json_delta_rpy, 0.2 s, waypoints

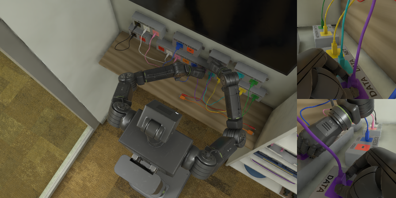R 605 -30 1146, 71 5 -70, -11 99 -4, 2, tips 16 31 103, 13 54 106, 5 38 52, -8 36 47, -18 36 43. L 603 40 996, 73 -1 -69, 3 100 3, 4, tips 15 -28 104, 14 -51 107, 5 -38 53, -9 -36 47, -18 -35 42. Base. Camera -110 -155 2504, 25 24 -94, 53 -85 -7

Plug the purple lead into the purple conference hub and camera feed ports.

{"right": {"position": {"x": -0.4, "y": -0.7, "z": -1.6}, "rotation": {"roll": 0.0, "pitch": 0.1, "yaw": 0.1}, "grip": 0.00, "thumb": {"thumb_x": 0.5, "thumb_y": 3.4, "thumb_z": -1.0}, "index": {"index_x": 0.6, "index_y": -4.5, "index_z": -1.0}, "middle": {"middle_x": 0.0, "middle_y": 0.1, "middle_z": 0.0}, "ring": {"ring_x": -0.1, "ring_y": -0.2, "ring_z": -0.3}, "little": {"little_x": 0.5, "little_y": -0.5, "little_z": 0.1}}, "left": {"position": {"x": 0.5, "y": -0.4, "z": -1.4}, "rotation": {"roll": -0.1, "pitch": 0.2, "yaw": 0.5}, "grip": 0.00, "thumb": {"thumb_x": 0.5, "thumb_y": -4.5, "thumb_z": -1.5}, "index": {"index_x": 0.5, "index_y": 4.5, "index_z": -1.5}, "ring": {"ring_x": -0.2, "ring_y": -0.2, "ring_z": -0.3}, "little": {"little_x": 0.6, "little_y": 0.8, "little_z": 0.7}}, "base": {"forward": 0.3, "left": 0.0, "turn_left": 0.0}}
